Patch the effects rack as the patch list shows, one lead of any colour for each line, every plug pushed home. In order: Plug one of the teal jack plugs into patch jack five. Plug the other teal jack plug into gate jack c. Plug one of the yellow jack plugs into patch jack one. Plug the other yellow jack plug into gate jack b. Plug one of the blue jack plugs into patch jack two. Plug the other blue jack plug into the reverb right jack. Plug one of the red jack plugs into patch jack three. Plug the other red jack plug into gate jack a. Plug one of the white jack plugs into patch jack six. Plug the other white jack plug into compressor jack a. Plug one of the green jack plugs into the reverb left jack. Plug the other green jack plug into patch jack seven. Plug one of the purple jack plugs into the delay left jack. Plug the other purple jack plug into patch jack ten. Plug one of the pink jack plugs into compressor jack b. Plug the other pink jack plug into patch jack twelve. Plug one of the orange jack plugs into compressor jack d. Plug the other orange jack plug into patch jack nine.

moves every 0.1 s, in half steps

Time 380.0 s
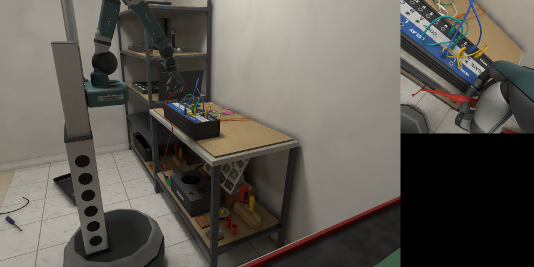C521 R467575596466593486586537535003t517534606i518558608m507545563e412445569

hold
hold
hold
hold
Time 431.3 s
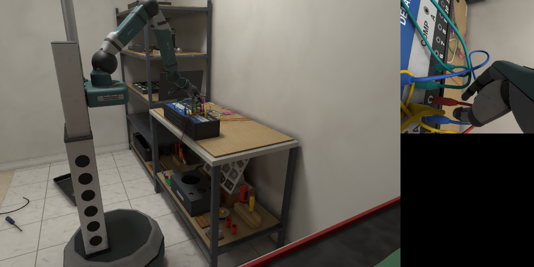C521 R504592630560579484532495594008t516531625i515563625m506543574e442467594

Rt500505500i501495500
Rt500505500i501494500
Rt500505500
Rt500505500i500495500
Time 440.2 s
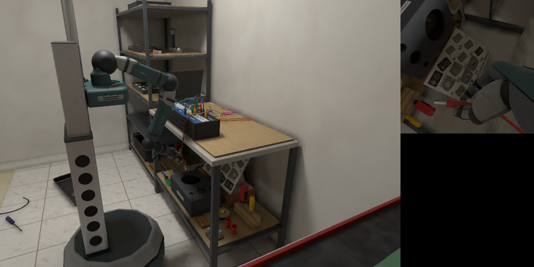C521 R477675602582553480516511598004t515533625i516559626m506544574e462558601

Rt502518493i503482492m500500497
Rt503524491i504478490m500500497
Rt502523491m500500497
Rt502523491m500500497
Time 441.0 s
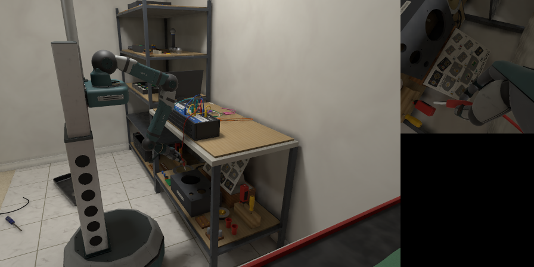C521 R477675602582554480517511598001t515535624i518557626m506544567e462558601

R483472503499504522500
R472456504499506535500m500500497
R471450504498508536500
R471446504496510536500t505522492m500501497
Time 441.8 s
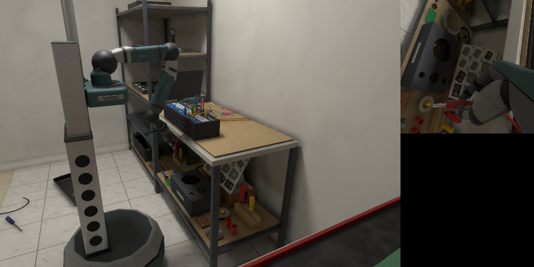C521 R466651602546583468522524595001t514535624i519557626m506545563e464519607

R496392491494516529500t506522491
R500388490493516525500
R502388490493516523500
R508388491496514518500
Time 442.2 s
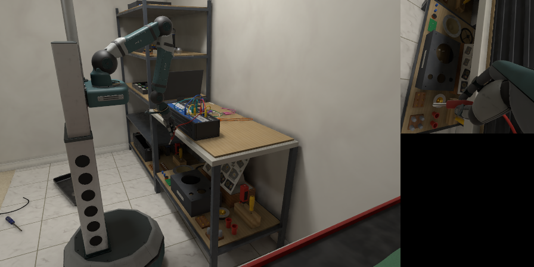C521 R465629600527588460527533591001t515535624i519557626m506545563e457488601

R513388495497512514500
R519388496498510508500
R523390497499508504500t506522491
R523392499500508502500
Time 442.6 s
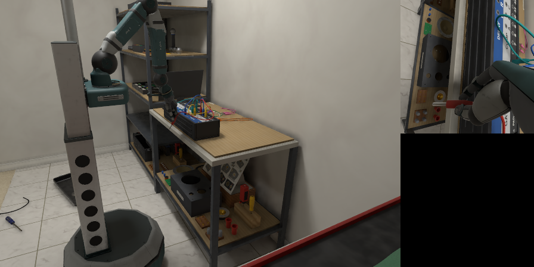C521 R468606600520589458531535588001t516535624i519557626m506545563e441464590

R525392499502506500500
R527392500502506498500
R530394502503506497500
R541406511506504489500
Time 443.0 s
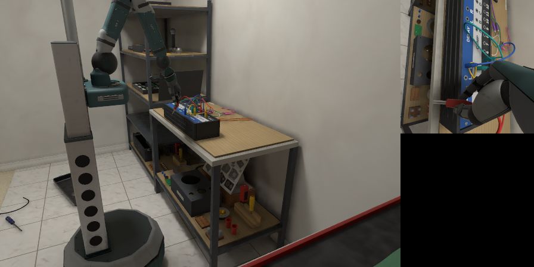C521 R473584601520589459536532588001t517535624i519557626m506545563e422450578

R555430522510502480500t505522491
R563458530515502470500
R564484534517500467500
R564500536518498465500
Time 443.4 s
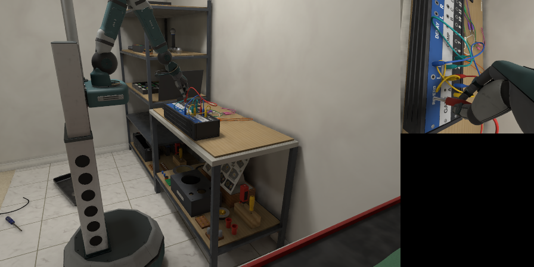C521 R486577607537587469541515590001t520535624i519557626m506545563e418448575

R561508538518498465500
R556522534517498469500
R545542528513500476500
R532558521508500483500
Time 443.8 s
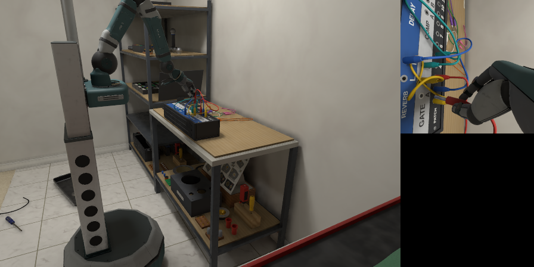C521 R497581614552582477542499591001t521535624i519557626m506545563e430454582

R519564514
R509552506
R502526502500500500500
hold
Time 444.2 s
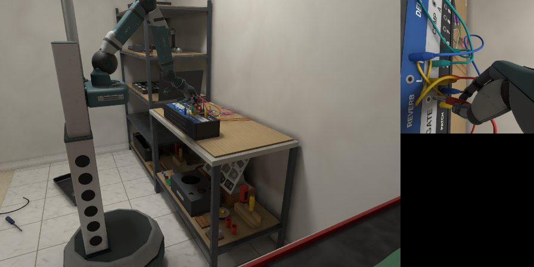C521 R500591615555580478541496591001t521535624i519557626m506545563e440462587

Rt500522492
R500500500
hold
R500502500495496497500
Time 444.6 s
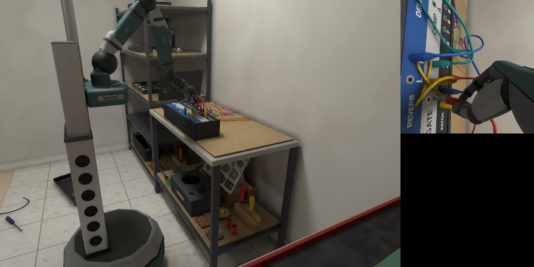C521 R500590616555580478541496591001t521535624i519557626m506545563e440462588

R500506502489488494500
R500508502483484492500
R502508502483484492500t499522491
R502506502489488496500
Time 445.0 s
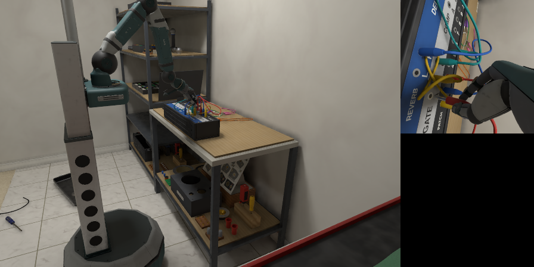C521 R500592616562575476531504595001t521535624i519557626m506545563e441463589

hold
R500500500
R500498500500500500500
hold
R500500500
R500502500
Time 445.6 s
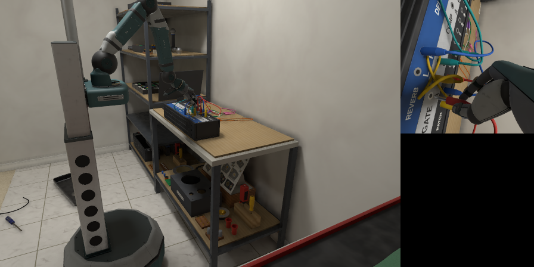C521 R500592616562575476530505595001t520535624i519557626m506545563e441464589

R500506498
R500510498502502502500
R500514500t498521491
R500516500
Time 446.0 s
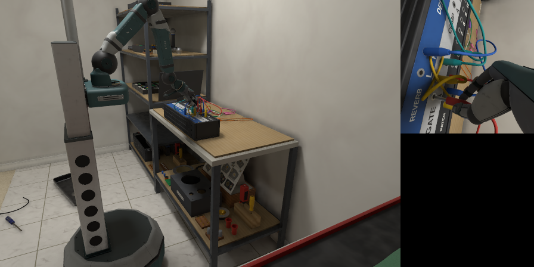C521 R500594616561575476531505595001t520535624i519557626m506545563e442465590

R500516500
R500512500
R500508500
hold
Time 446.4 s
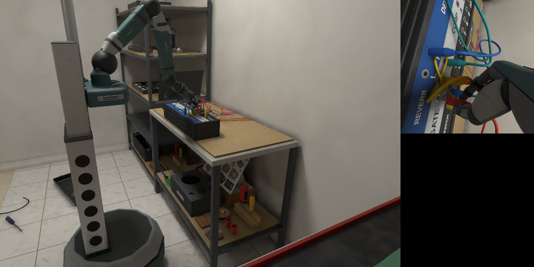C521 R500596616561575476531505595001t519535624i519557626m506545563e444467591

hold
R500500498
Rt500527488i503472486
R500502498t502539478i506461475m500500501
R500504498t503542476i507459472
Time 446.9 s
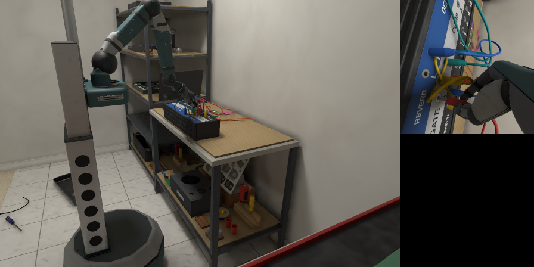C521 R500597616561575476531505595001t519535624i516557625m506545563e444467591

R500506498i509459472
R502508498t503542476
R502512498
R502516498
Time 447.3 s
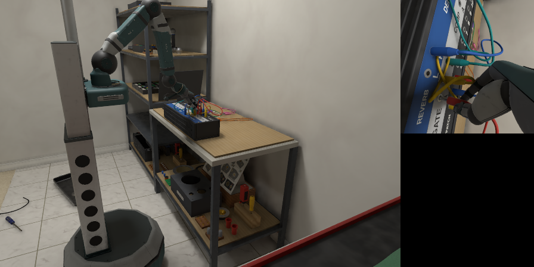C521 R500598616561575476531505595000t518536624i516557625m506545563e445468591

R502514498500500500500t504542475i510457472m500500499
hold
hold
hold
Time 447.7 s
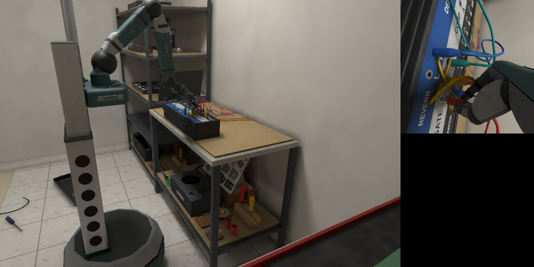C521 R500598616561575476532504595000t518537623i516558626m506545563e446469592

hold
R502504498t503540476i510457472
R500500498t502538479i509459474
R502500498t501529486i507468483m500500502
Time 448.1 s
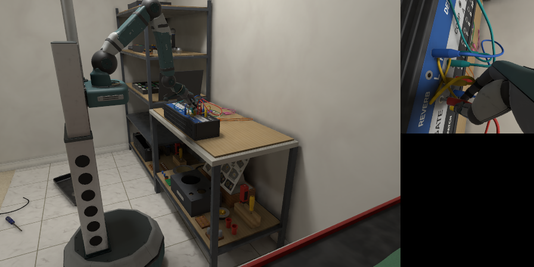C521 R500598616561576476532504595000t518537623i516558626m506545562e445468592

Rt498511496i502487495m500499507
Rt497496500i500503499m500500507
Rt496495501i499505500m500499509
Rt496495501i499505500
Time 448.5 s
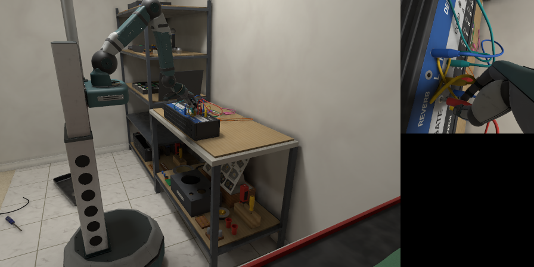C521 R500598616561576476531504595004t517533624i516559625m507544570e445468592

Ri499505500
Rt499499500i499504500m500500502
R500498498t501500500
R500482498i500502500
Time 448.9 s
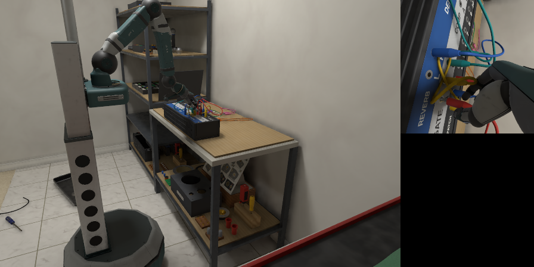C521 R500598616561575476531505595009t514530625i515564625m507544574e445468591

R500466498504504499500t501501500i500499500
R498462498514512501500
R497470495520516502500
R498482498516512503500i500499500
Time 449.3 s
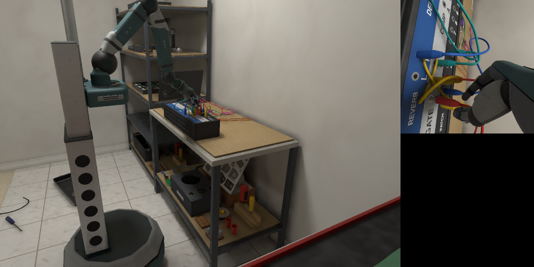C521 R499592616559578478537497593008t515531625i515563625m507544574e441464589

R500494498
R502498500502502500500
Rt500506500i501496500
R500500500
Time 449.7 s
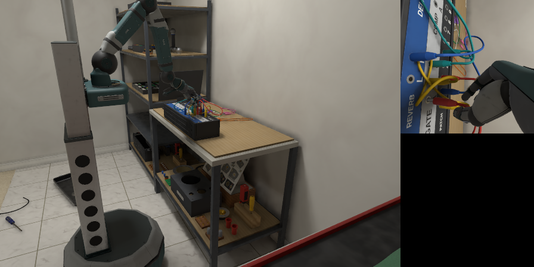C521 R499591616558579479540495591006t515532625i515562625m507544574e441463588

Ri501496500
Rt500505499i500496500
Rt500505499i500496500
Rt500505500i500496500
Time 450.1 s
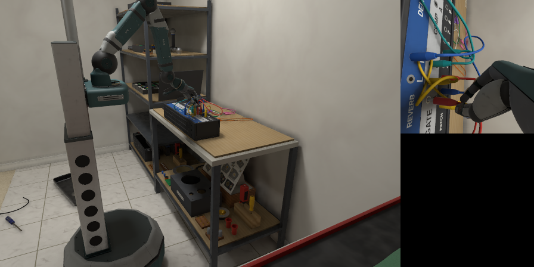C521 R499591616558579479540495591000t516538624i516557625m507544574e441463588

Ri500495500
Rt500505500i501495500
Rt500507499i501493499
Rt500508499i501495499
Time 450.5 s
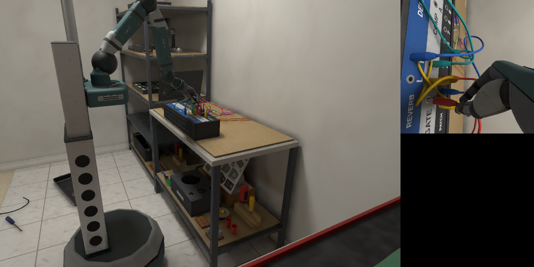C521 R499591616558579479540495592000t515539626i516556626m507544574e441463588

Rt500511497i501490497m500500499
Rt502524490i504476490m500500497
Rt504536481i507464481
Rt505539478i509461477m500500497
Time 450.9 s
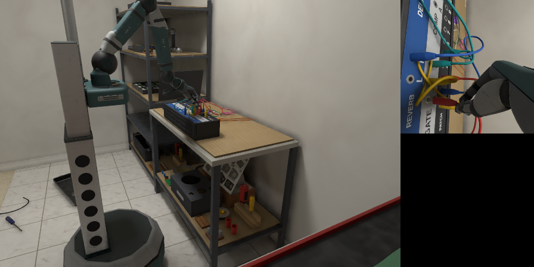C521 R499591616558579479540494592000t516539626i517555627m507544572e441463588

Ri508461478m500500497
R500508498t504539479m500500497
R500514498m500500497
R500518498m500500497
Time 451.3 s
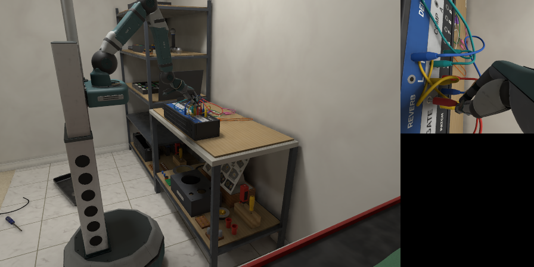C521 R499592616558579479540494591000t516539626i516554626m507544569e442464589

R502520498m500500497
R503522497t504540479m500500497
R503524497m500500497
R503526495
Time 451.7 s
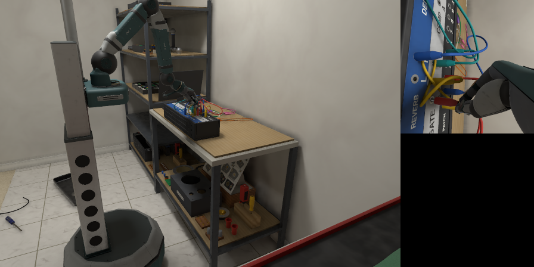C521 R499593615559578479540494591000t516539626i516555626m507544565e443466589

R505528495m500501498
R505528495
R505530497
R505532497
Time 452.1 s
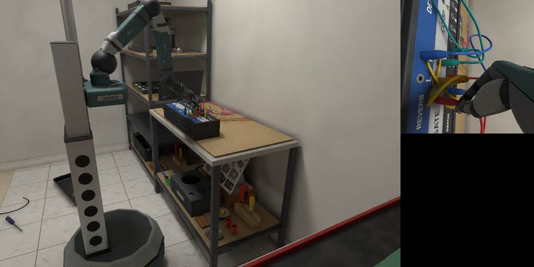C521 R499596615559578480540494591000t516539626i516555626m507545563e446468590

R505534497t504538481i508463480
R505532495t503533484i506467483
R505532495t502529488i505472487m500500501
Rt502524491i504477491m500500502
Rt501518493i503482493m500499503
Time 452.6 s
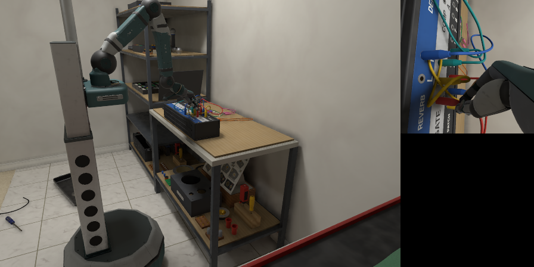C521 R499596615560578480540493591000t515539626i516555627m507545564e446469591

R505530497t500513496i502487496m500499503
R504518499t501511497i502488497m500499504
R502506500
R504502501t503504498i501491497m500500503
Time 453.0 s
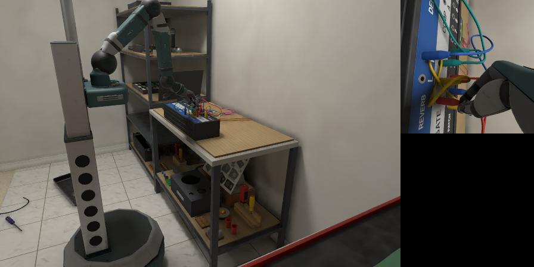C521 R499596615559578480540494591000t512542625i516557627m507544568e445468590

Rt503496499i500499498m500500504
Rt503490500i500505499m500500505
Rt503491500i499508499
Rt501492500i499508499
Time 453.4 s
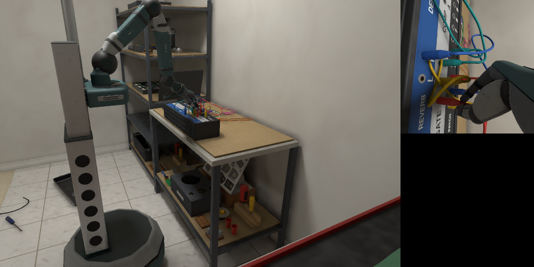C521 R500597615558579479540495591003t515534625i516560626m507543573e445468590

Rt500497500i499504500
Ri500501500
Ri500499500
hold
hold
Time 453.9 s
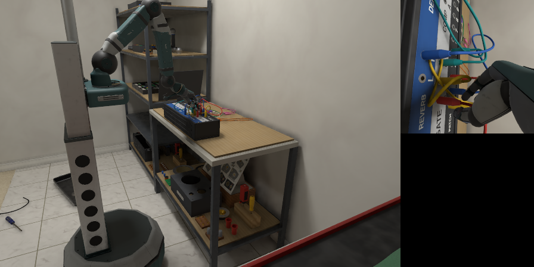C521 R500597615558579479540495591007t515531625i515563625m507544574e445468590

R491470502500498500500
R483440504500496500500
R472416504500496500500
R465412503499496504500t500497500i500503500
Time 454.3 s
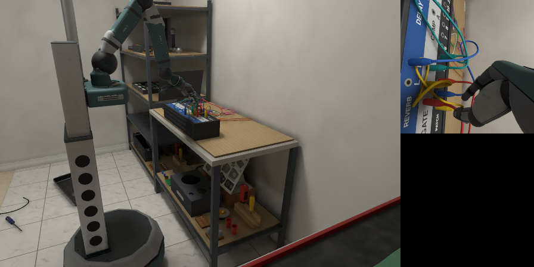C521 R495584616559579480538495592007t515531625i515563625m507544574e436459587

R453424498501502516500
R440444491500508531500t500497500i500503500
R431462487497512540500
R428474491497516544500
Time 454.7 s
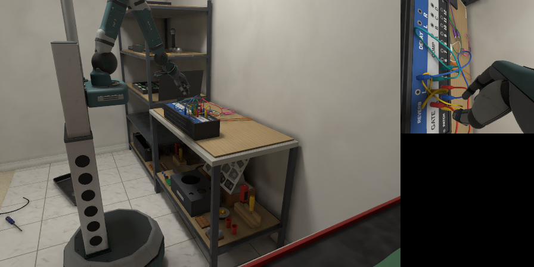C521 R482573614539589477543504590012t515528625i515566625m507544574e417448577

R420478501498518547500
R412480518501522545500
R411482542508522539500
R414486567514522532500
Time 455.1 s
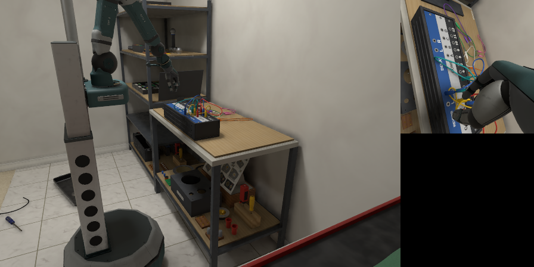C521 R466570617512596475551515584012t515528625i515566625m507544574e405445572

R419488583517520526500
R427490585518518520500
R451494557512512513500
R476500528
